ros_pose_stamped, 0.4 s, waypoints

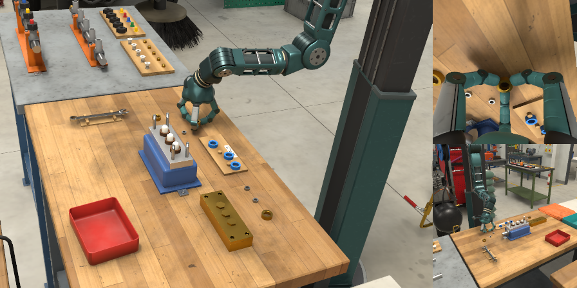R 435 23 2, 0 0 -100, -74 67 0, 21, tips 0 -19 135, 16 9 135, -16 9 136. Base. Camera 582 1321 807, -14 -82 -55, -99 10 9
pose: {position: {x: 0.4352, y: 0.0229, z: 0.0019}, orientation: {x: -0.404, y: 0.915, z: -0.001, w: 0.002}}
gripper: {position: 0.0208}
thumb: {thumb_x: 0.0000, thumb_y: -0.0189, thumb_z: 0.1351}
index: {index_x: 0.0162, index_y: 0.0093, index_z: 0.1355}
middle: {middle_x: -0.0160, middle_y: 0.0092, middle_z: 0.1356}
base: {forward: 0.0000, left: 0.0000, turn_left: 0.000}

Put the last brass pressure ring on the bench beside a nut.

pose: {position: {x: 0.4352, y: 0.0229, z: -0.0021}, orientation: {x: -0.406, y: 0.914, z: -0.001, w: 0.002}}
gripper: {position: 0.0058}
thumb: {thumb_x: 0.0000, thumb_y: -0.0170, thumb_z: 0.1343}
index: {index_x: 0.0121, index_y: 0.0063, index_z: 0.1329}
middle: {middle_x: -0.0119, middle_y: 0.0057, middle_z: 0.1330}
base: {forward: 0.0000, left: 0.0000, turn_left: -0.001}
